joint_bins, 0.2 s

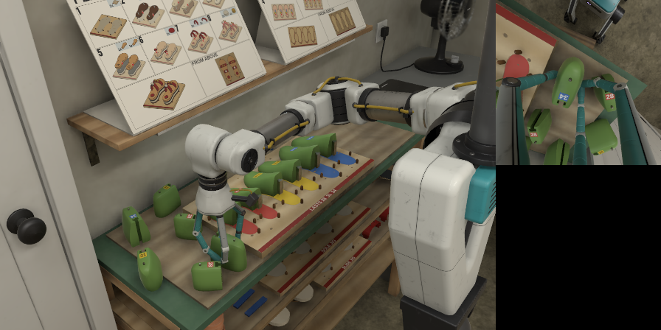R joints 79 18 -87 114 77 -94 5, 471 75 40, 0 0 -100, -1 100 0, 34, tips 0 -52 199, 9 5 197, 1 7 198. Torso joints 318. Base. Camera -148 606 785, 59 -61 -53, -74 -67 -5

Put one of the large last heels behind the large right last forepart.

130 128 130 131 131 126 131 27 128 128 128 128 128 128 127 127 128 128 128 128 128
